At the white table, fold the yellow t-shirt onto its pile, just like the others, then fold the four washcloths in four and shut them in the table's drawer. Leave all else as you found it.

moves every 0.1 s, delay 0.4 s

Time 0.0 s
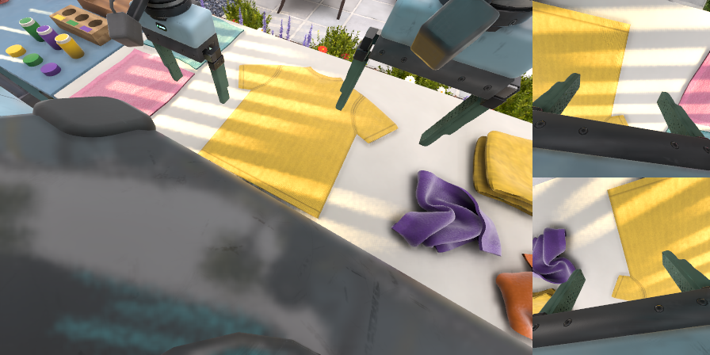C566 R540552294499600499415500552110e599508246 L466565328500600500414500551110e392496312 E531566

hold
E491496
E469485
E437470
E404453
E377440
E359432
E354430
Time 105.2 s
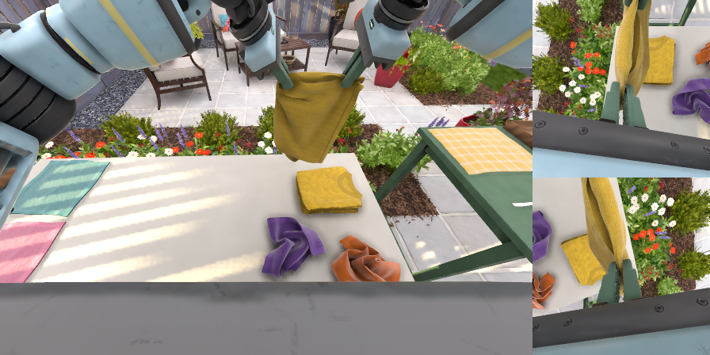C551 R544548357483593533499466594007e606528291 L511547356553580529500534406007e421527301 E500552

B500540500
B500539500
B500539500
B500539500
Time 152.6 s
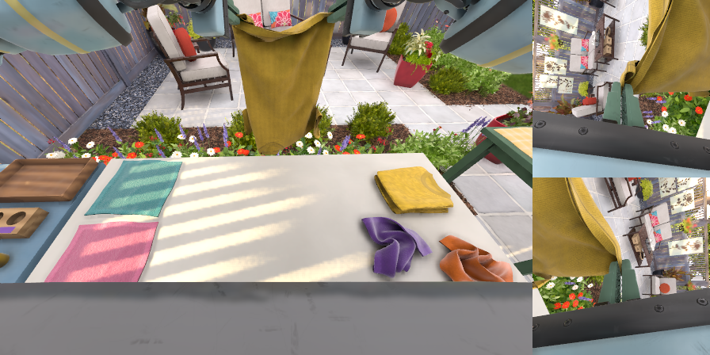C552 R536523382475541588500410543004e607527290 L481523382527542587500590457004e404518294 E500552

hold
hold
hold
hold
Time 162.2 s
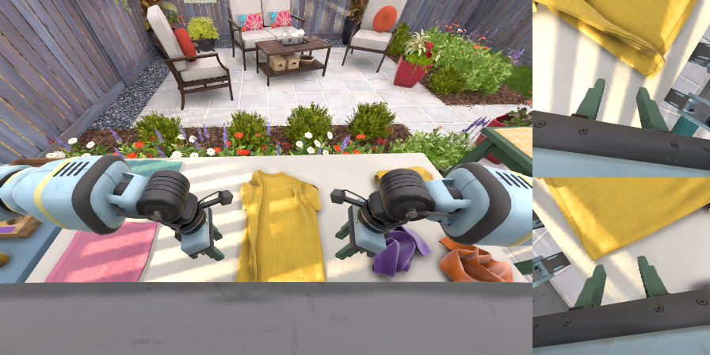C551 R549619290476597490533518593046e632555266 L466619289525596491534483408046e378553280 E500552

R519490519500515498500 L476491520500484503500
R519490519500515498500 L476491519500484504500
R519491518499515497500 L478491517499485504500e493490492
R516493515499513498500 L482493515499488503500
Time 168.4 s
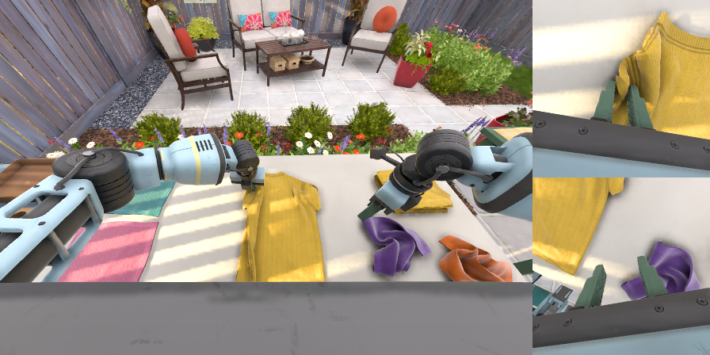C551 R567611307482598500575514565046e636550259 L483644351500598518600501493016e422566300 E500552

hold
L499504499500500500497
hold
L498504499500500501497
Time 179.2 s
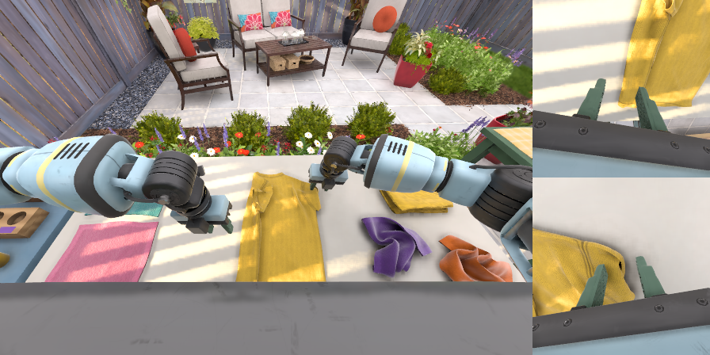C551 R549641346500599517600502493042e606566289 L469613297517598500598483494044e384550286 E500552

R500506500
R500505500
hold
R500503500
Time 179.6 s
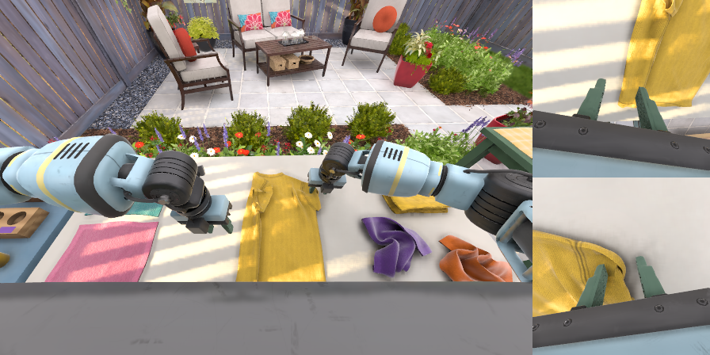C551 R549645346500599517600502493042e605568289 L469613297517598500598483494044e384550286 E500552

hold
hold
R498503499500500499496
R497503500
R497503500500500499496
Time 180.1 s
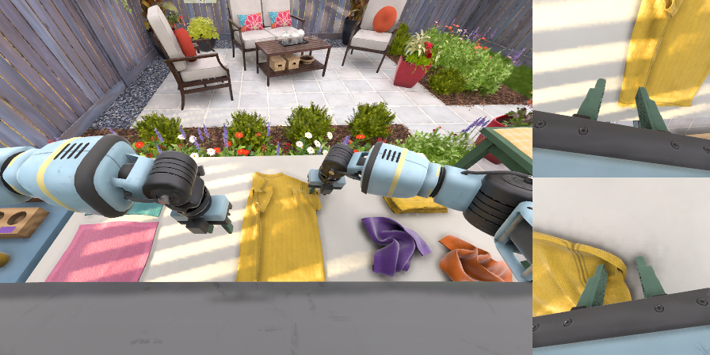C551 R549645346499598517600502493042e605569289 L469613297517598500598483494044e384550286 E500552

R496503500
R497503500500500500496
R497503499
R498503499500500500496
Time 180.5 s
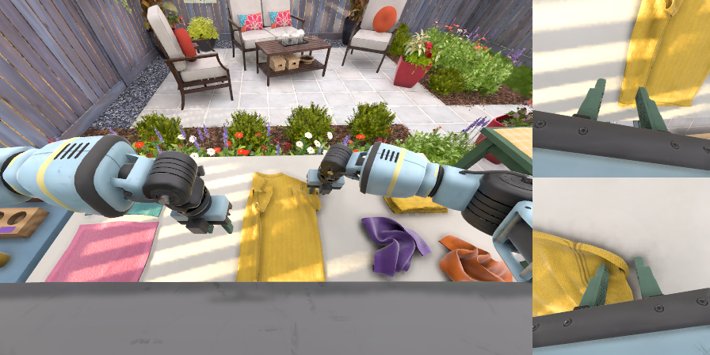C551 R548645346500598517600502493033e604569289 L469613297517598500598483494044e384550286 E500552

R497503500
R498503500499500499496
R497503499
R497503500500499500496
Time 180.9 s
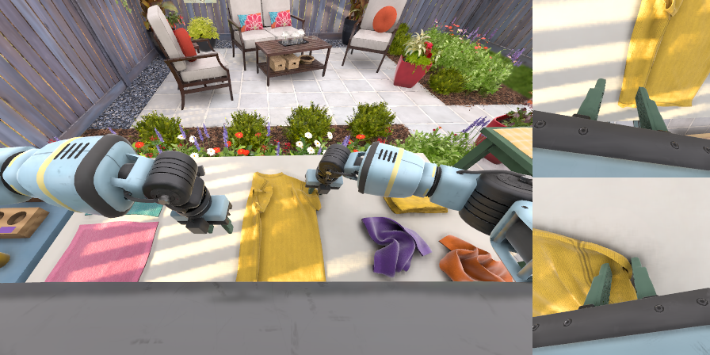C551 R546645346499598518600502493025e603569289 L469613297517598500598483494044e384550286 E500552

R496503500
R497503499500500500497
hold
R499502499500500499497
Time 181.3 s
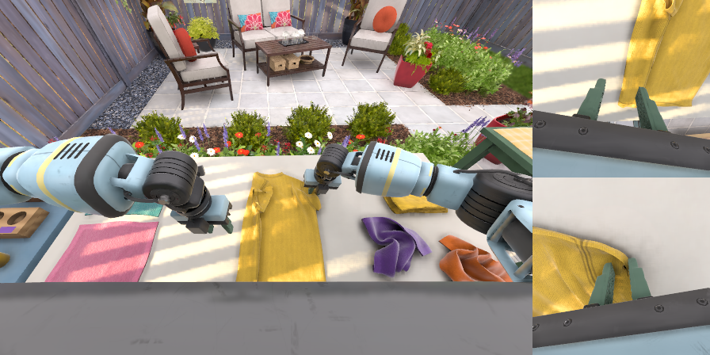C551 R545645346499598517600502493017e602569290 L469613297517598500598483494044e384550286 E500552

hold
R500503500499500500497
hold
R501502500500500500497
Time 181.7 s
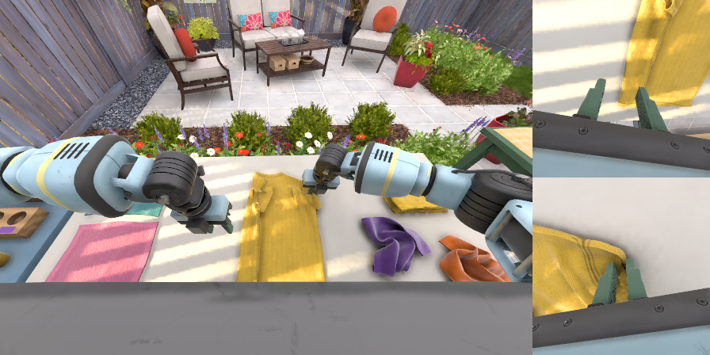C551 R544645346500598518600502493012e602569290 L469613297517598500598483494044e384550286 E500552

hold
hold
hold
R501503499500500499497
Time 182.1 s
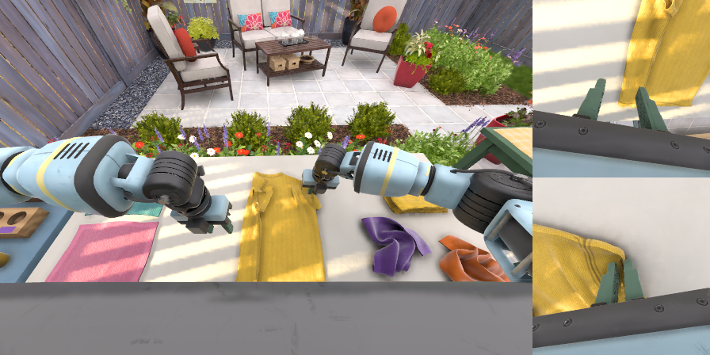C551 R544645346499598517600502493006e602569290 L469613297517598500598483494044e384550286 E500552

hold
hold
R501503500499500500500
hold
R501503499500500500505
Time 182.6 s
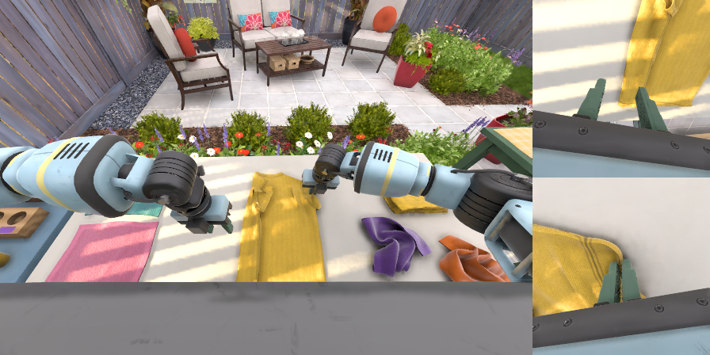C551 R544645346500598518600501493005e602569290 L469613297517598500598483494044e384550286 E500552

hold
R501503500500500500505
hold
hold
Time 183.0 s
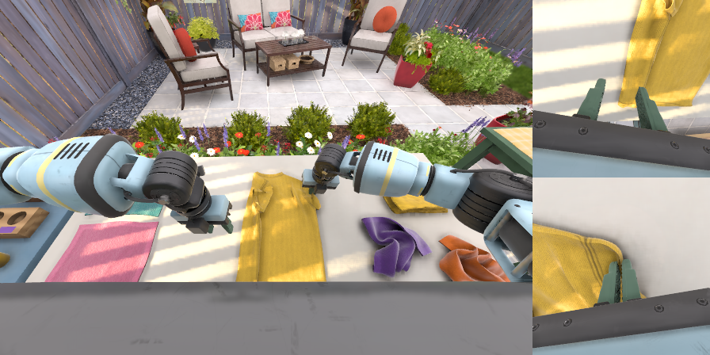C551 R544645346500598517600502493005e602569290 L469613297517598500598483494044e384550286 E500552

R504499499
R507496499
R508491499
R506487499
R503485500
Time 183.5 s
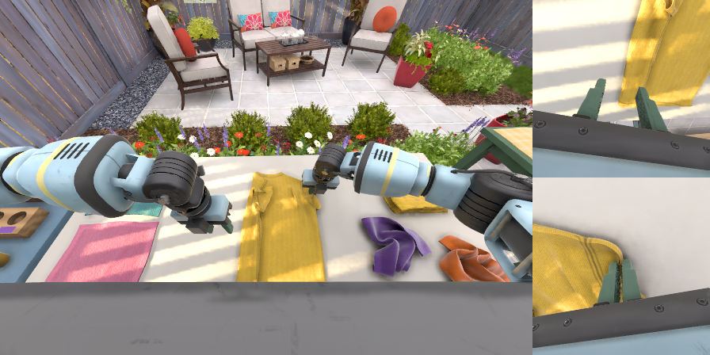C551 R545645346500598518600502493006e602569290 L469613297517598500598483494044e384550286 E500552

R498485500
R494485500e498490505
R491485500
R488485500
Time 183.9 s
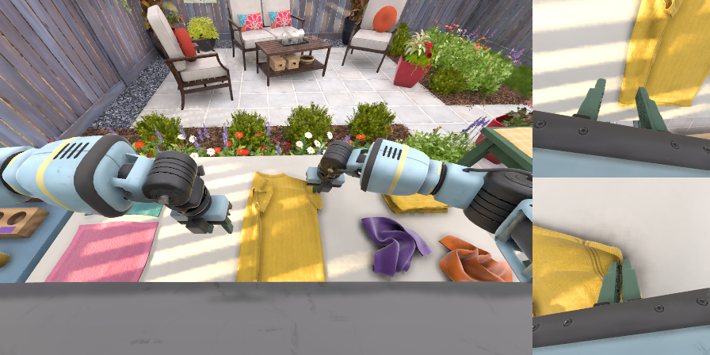C551 R547640346500598518600502493005e605567289 L469613297517598500598483494044e384550286 E500552

R488487500499500499500
R489489500500501497500
R489490500500501495500
R488491500500501493500
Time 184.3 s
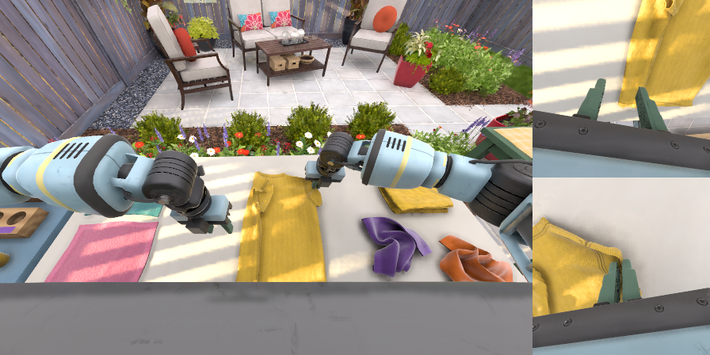C551 R543633345500598518600502493005e604563291 L469613297517598500598483494044e384550286 E500552

R488491501500501493500
R487491500500501494500
R487492500500501494500
R489495500500501495500
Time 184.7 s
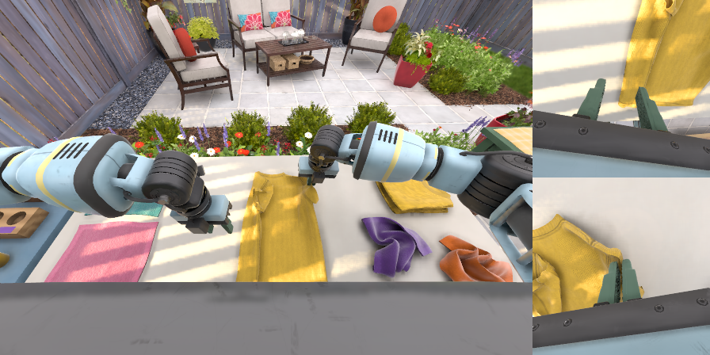C551 R538629346507598517600495492005e598561295 L469613297517598500598483494044e384550286 E500552

R491497500500501496500
hold
hold
R500500500
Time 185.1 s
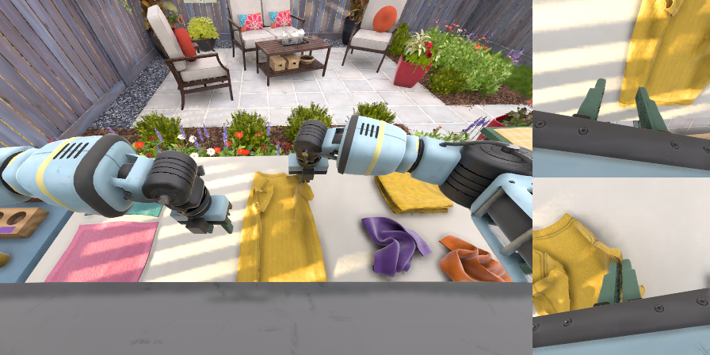C551 R533625346515597517599486491005e590559299 L469613297517598500598483494044e384550286 E500552

hold
hold
hold
hold
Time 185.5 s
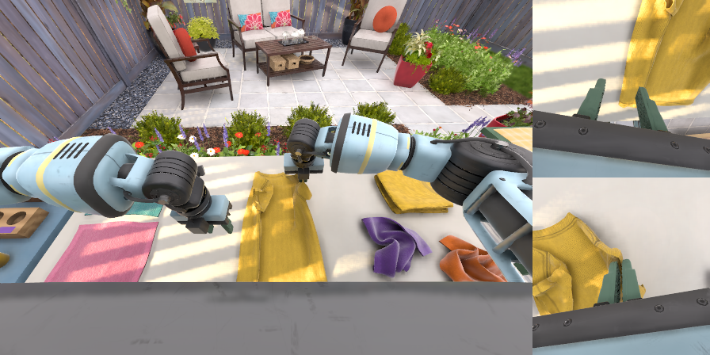C551 R532625346517597517598484490005e588559299 L469613297517598500598483494044e384550286 E500552

R502501500500501497500
R505503500500501493500
R507505500500502489500
R508507500500503485500
R507508500500503484500
R506508500500503485500
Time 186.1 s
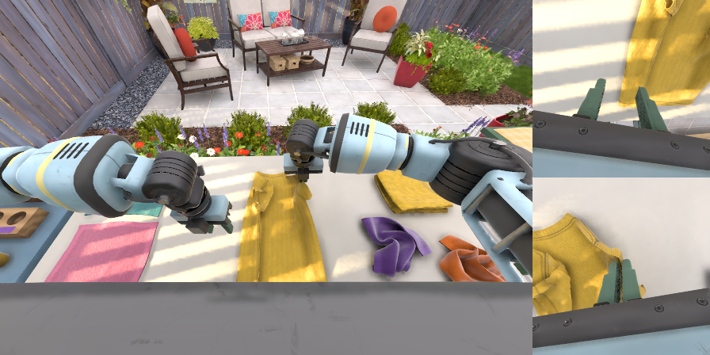C551 R533626346522596517597480490005e587559300 L469613297517598500598483494044e384550286 E500552

R504511500500502489500
R502514499500501493500
R502517500501500496500
R501519500501500497500
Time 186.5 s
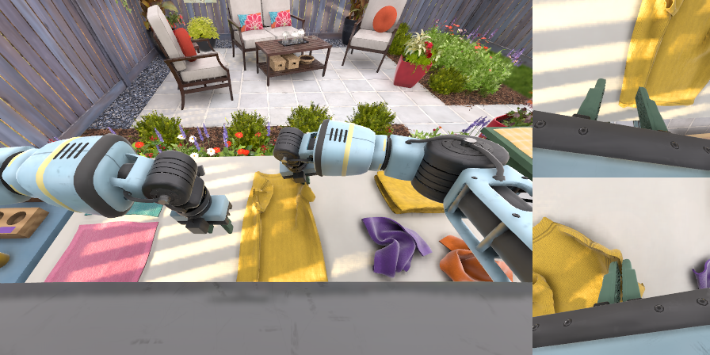C551 R536629346543589515590459486005e577560302 L469613297517598500598483494044e384550286 E500552

R500517500500501497500
R500514500500501498510
R500508500500500501504
R500503500500499503508
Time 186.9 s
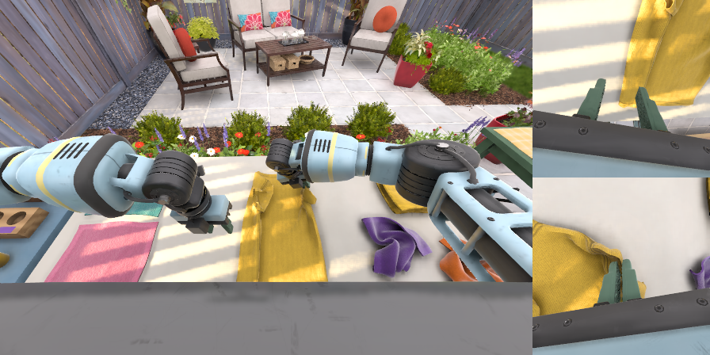C551 R537636345550585515586452485005e572564302 L469613297517598500598483494044e384550286 E500552

R501500500500499505500
R501500500500499506518
R502500500500499507500
R502499500500498507503
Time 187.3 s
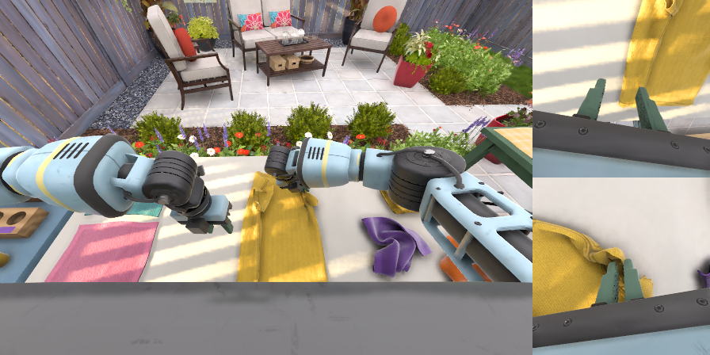C551 R537640346550585515586452484011e571566301 L469613297517598500598483494044e384550286 E500552

R502497500500498508500
R502493500500499509504
R502489500500499509500
R502486500500498509503
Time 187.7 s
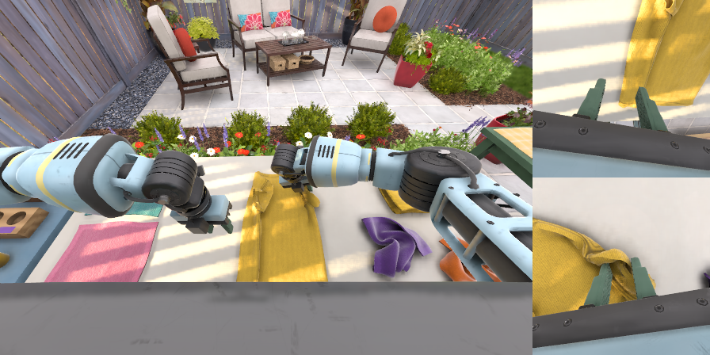C551 R537640345541590516591461486032e578565300 L469613297517598500598483494044e384550286 E500552

R502483500499498509500
R503482500500498509500
R503484500500499507500
R503488500500499505500 L500500501
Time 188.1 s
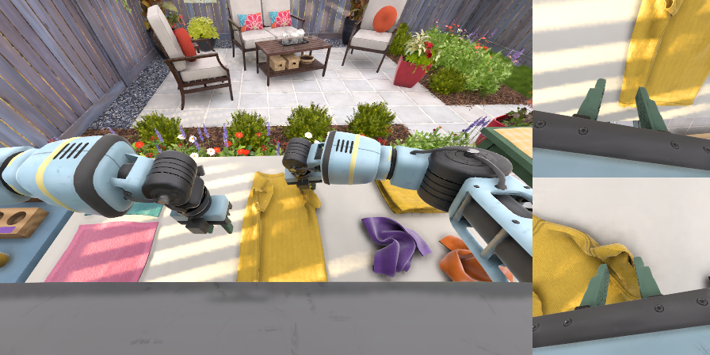C551 R538635345528594517596473488039e587563299 L469613297517598500598483494044e384550286 E500552

R504492500500499503500 L503503508501500501500
R507496499500500502503 L506506516502500502500e512498509
R513497498499500503500 L510510524502500503500
R516495497499499504500 L514512532503500503500
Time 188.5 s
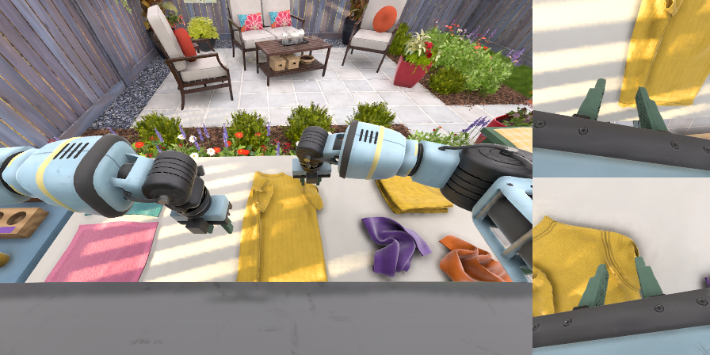C551 R539629346518597518598484490039e594560297 L469613297517598500598483494044e384550286 E500552

R518495497500499504500e520493491 L515514535504500504500
R517494497500500503500 L514513535504500504497
R517494497500500503500 L514513535504499504500
R517495497500499504500 L514513535505499504500
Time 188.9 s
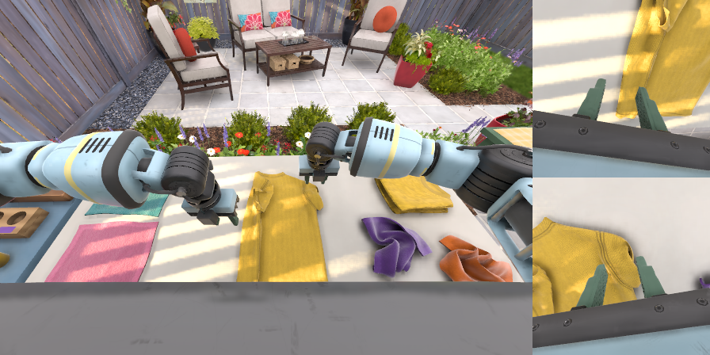C551 R544626345513598517599488491042e600559294 L473617307514599503599487493044e391551291 E500552

R518495497500499504500 L515513536505500503500
R517494498500499504503 L515513535504500503500e528503510
R517494498500499504500 L514513535504500504500e530502510
R517495497500500503500 L514512534505500504500
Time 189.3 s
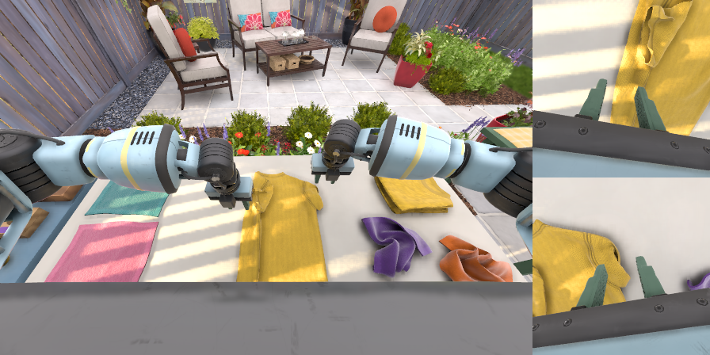C551 R552624343508598517599494492042e609557289 L479623322507599509600494493041e403553297 E500552

R514496497500500503500 L512510527504500503500
R509496499 L508507520
R504498499 L503504510501500501500
R501500500 L501501503
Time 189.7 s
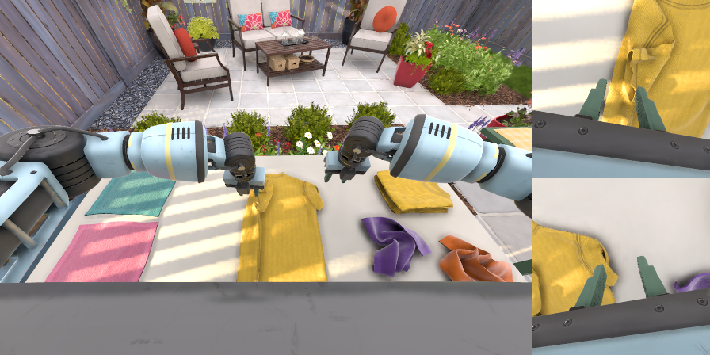C551 R559622342502598517600499493045e616555284 L485629338501599515600500493041e416555301 E500552

L500500500501500500500
L500500500
hold
L500502500
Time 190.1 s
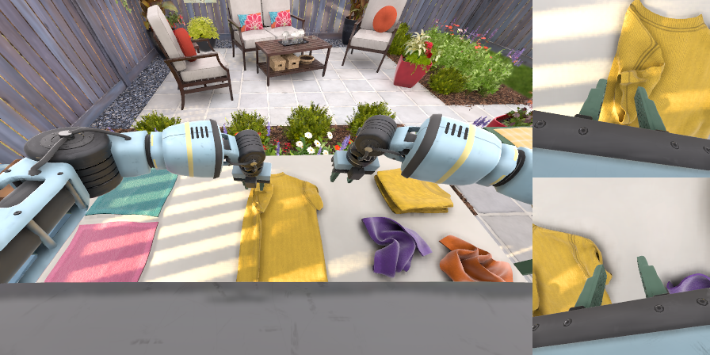C551 R562620342500598518600501493045e619555282 L487631343499599517600502493041e421556302 E500552

L501506500
L501510500
L501512500500500500497
L501513499
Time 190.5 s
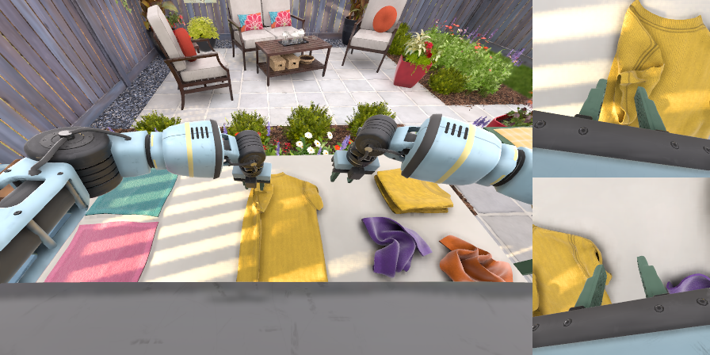C551 R562621342500598518600501493045e619555282 L487631343500598517600502493041e421556302 E500552

L502513499
L502513500
L502513500
L501510500
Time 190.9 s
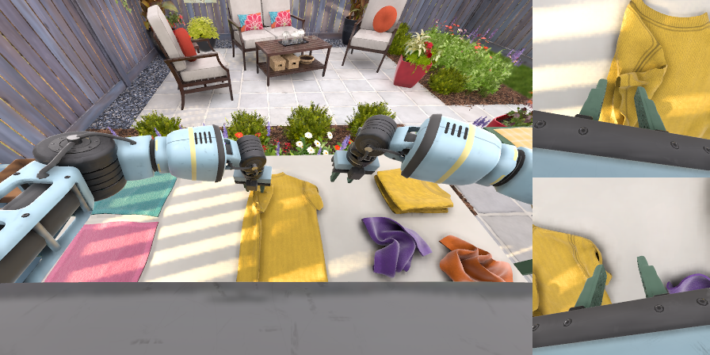C551 R562621342500598518600501493045e619555282 L488636343500599517600502493038e422559302 E500552

L501507500
hold
hold
hold
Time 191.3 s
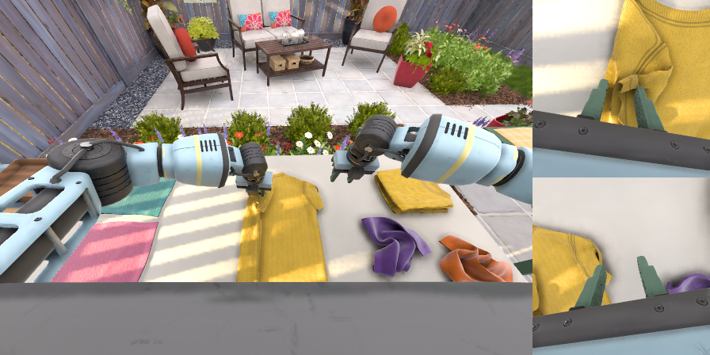C551 R562621342500598518600501493045e619555282 L489641343500599517600502493038e424562301 E500552

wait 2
L501500500500500500496
L502500500
L502500500500500500496
L502500500
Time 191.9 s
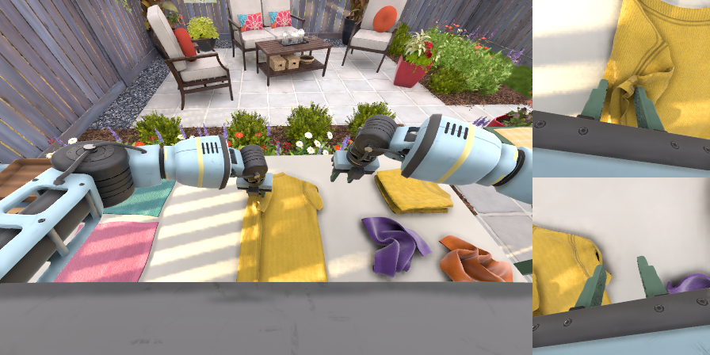C551 R562621342500598518600501493045e619555282 L489642343500598517600502493038e424563301 E500552

L502500500500500500496
L502501500
L502501500500500500496
L502500500
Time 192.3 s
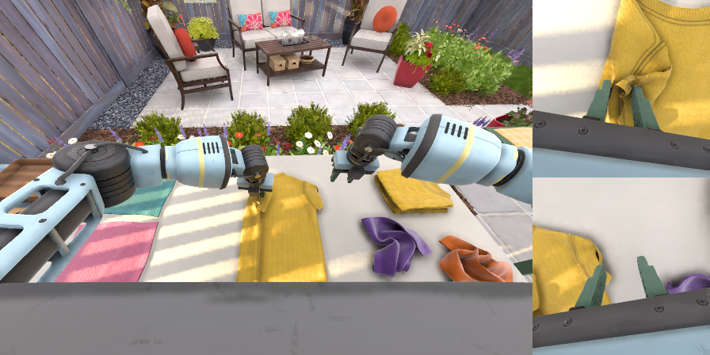C551 R562621342500598518600501493045e619555282 L490642343500598517600502493030e425563301 E500552

L503500499500500500496
L503500499
L502500500500500500496
hold
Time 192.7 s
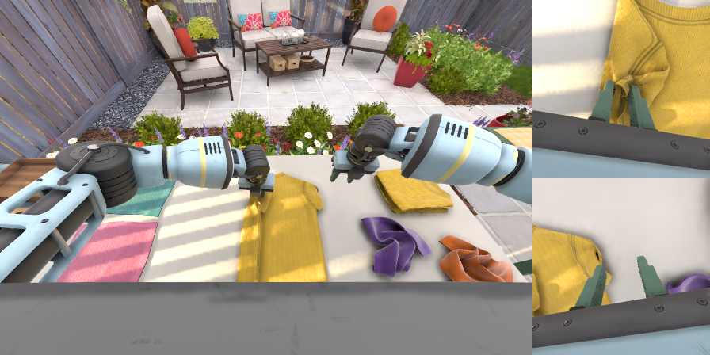C551 R562621342500598518600501493045e619555282 L490642343500598517600502493022e426563301 E500552

hold
L500500500500500500496
hold
L500500500500500500497
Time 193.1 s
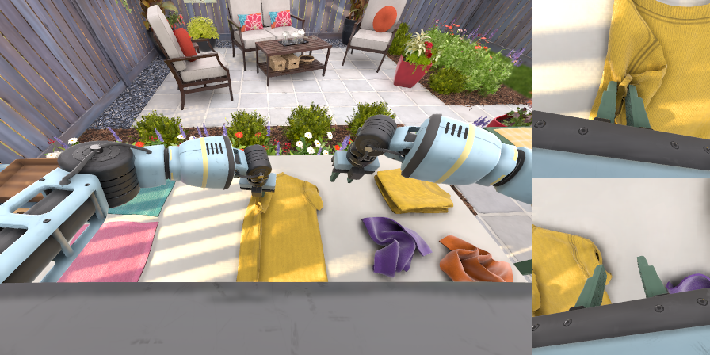C551 R562621342500598518600501493045e619555282 L491642343500598517600502493014e426563301 E500552

hold
L500500500500500500497
hold
hold
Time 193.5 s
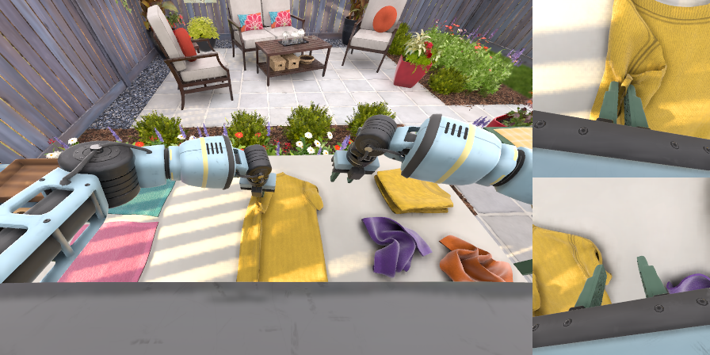C551 R562621342500598518600501493045e619555282 L491642343500598517600502493006e426563301 E500552

hold
hold
L500500500500500500505
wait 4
L499496500
L498491501
L496486502
L495484502
L494484501500500499500
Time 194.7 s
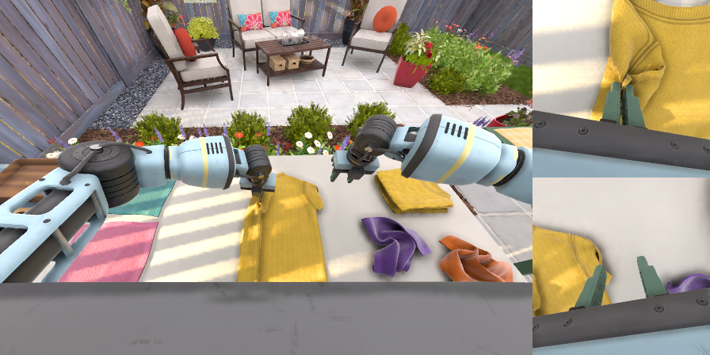C551 R562621342500598518600501493045e619555282 L491642343500598517600502493005e426563301 E500552

L493485501500500498500
L490485502500500496500
L489486501499501495500
L486487501499501495500
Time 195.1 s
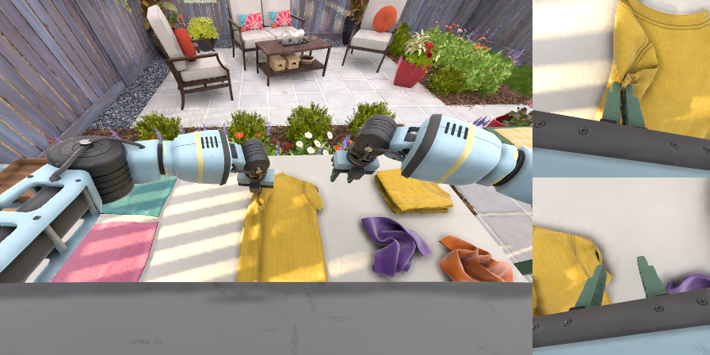C551 R562621342500598518600501493045e619555282 L490636343500598517600501493005e423559302 E500552

L485487502500501495500e477492495
L484489502500501495500e477492494
L483491501500501495500
L483494501500501495500
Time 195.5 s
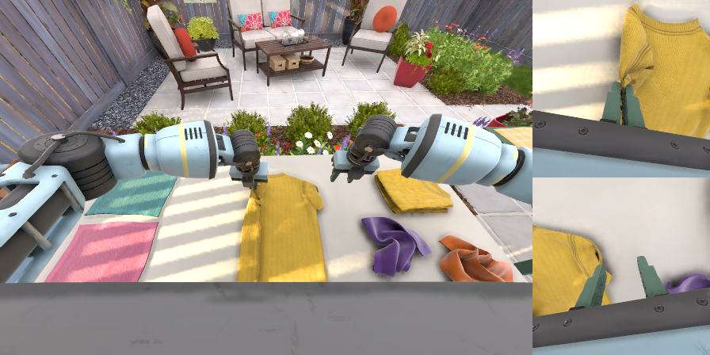C551 R562621342500598518600501493045e619555282 L485629344506598517600495492005e414557300 E500552

L484497502500501495500
L484499502500501495500
L484499502500501495500
L483500502500501495500
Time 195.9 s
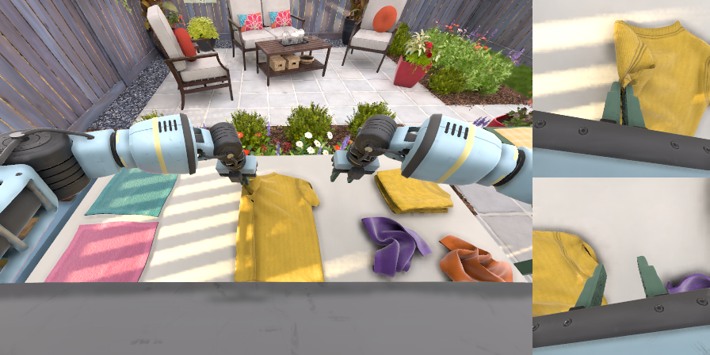C551 R562620342500598518600501493045e619555282 L478625344514598517599488491005e404554297 E500552

L483501502500501495500
L483501502500500495500
L483501502499500495500
L483502502499501495500
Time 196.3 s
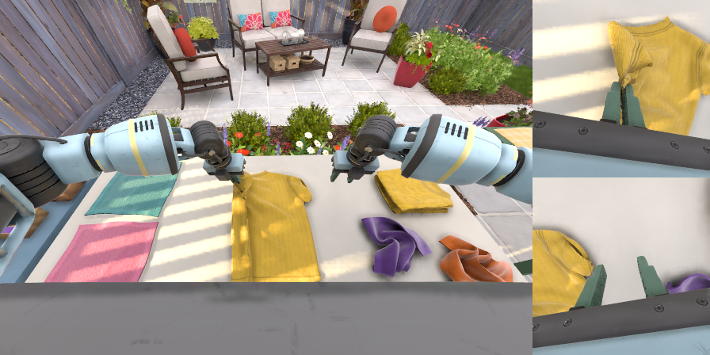C551 R562621342500598518600501493045e619555282 L471624345521596517597480489005e396555293 E500552

L483503502500501495500
L486503501500501496500
L490503501500501497500
L494502501
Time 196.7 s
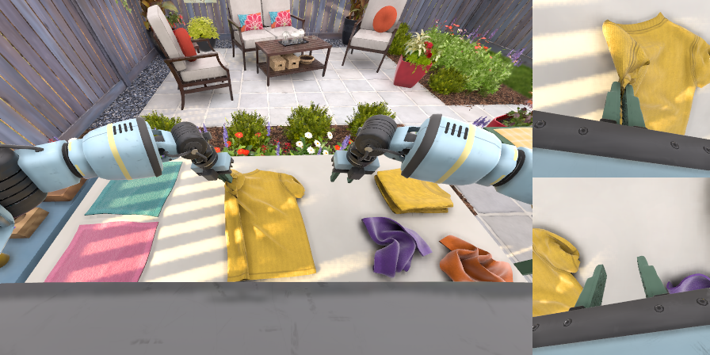C551 R562621342500598518600501493045e619555282 L463625346529594516596473489005e389557289 E500552

hold
hold
hold
hold
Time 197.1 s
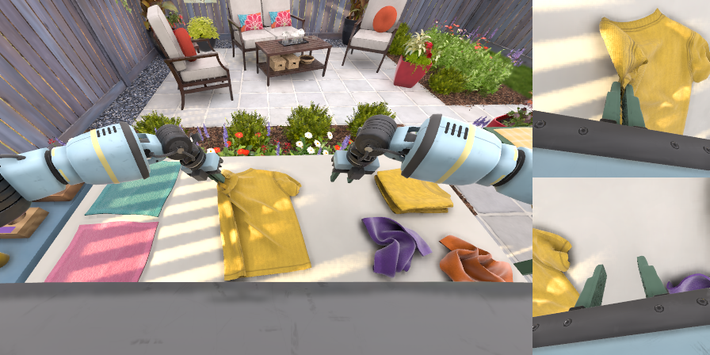C551 R562621342500598518600501493045e619555282 L458626347534593516594468487005e386558286 E500552

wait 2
L498503501500498501500
L496506501500497503500
L494511500499495506500
L492514501499494508500
L492515501499493508500
L494515501499493508500e510499507
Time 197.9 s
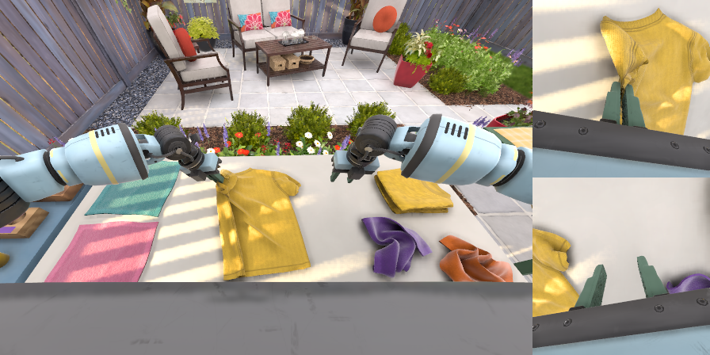C551 R562621342500598518600501493045e619555282 L457627347532593517594469489005e386558286 E500552

L495517501499493509500
L496518501499494510500
L495518500500494510500
L496513501500494509510
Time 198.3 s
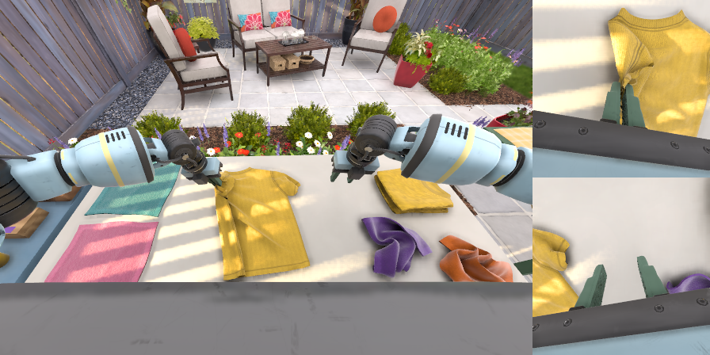C551 R562621342500598518600501493045e619555282 L454633347520596517598480499005e389559288 E500552

L497508500500496506505
L498503500500498503512
L498501499
L498500500500500501520
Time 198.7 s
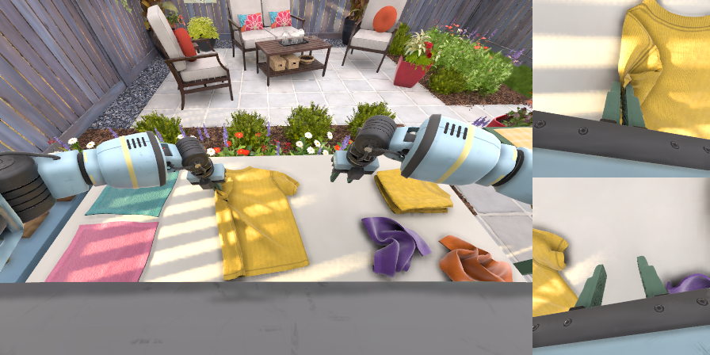C551 R562621342500598518600501493045e618555282 L452641347505598518600494508005e395561291 E500552

L498500500
L498499500
L498495500500500499503
L499489500500500499505
